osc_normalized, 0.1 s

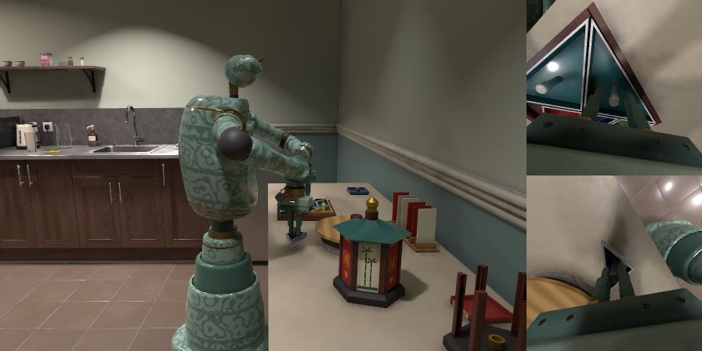R 293 -349 65, 0 0 -100, -91 41 0, 14. L 363 140 53, 0 -1 -100, 73 68 -1, 40. Base. Camera 217 -1579 509, -2 98 -20, 100 2 -1

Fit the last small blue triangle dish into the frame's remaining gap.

[0.017, 0.068, 0.104, 0.000, -0.004, -0.026, 1.00, 0.006, 0.000, 0.021, 0.000, 0.000, 0.000, 0.28, 0.000, 0.000, 0.000]
